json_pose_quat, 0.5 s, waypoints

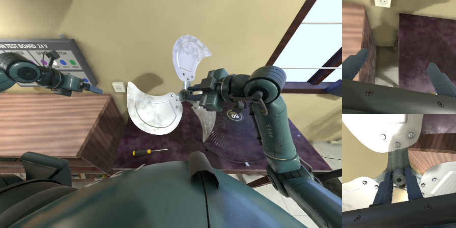R 436 13 1135, 44 70 -56, -86 15 -49, 23. L 439 458 1080, 61 -2 -79, 1 -100 4, 110. Base. Head 11 49. Camera 107 15 1393, 65 13 -75, 20 -98 0
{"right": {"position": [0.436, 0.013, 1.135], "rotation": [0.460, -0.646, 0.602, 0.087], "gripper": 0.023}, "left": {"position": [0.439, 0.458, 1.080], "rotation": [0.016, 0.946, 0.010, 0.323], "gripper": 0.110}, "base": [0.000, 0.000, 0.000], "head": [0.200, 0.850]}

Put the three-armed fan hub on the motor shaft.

{"right": {"position": [0.436, 0.013, 1.136], "rotation": [0.462, -0.646, 0.602, 0.086], "gripper": 0.013}, "base": [-0.001, -0.002, -0.023], "head": [0.201, 0.847]}
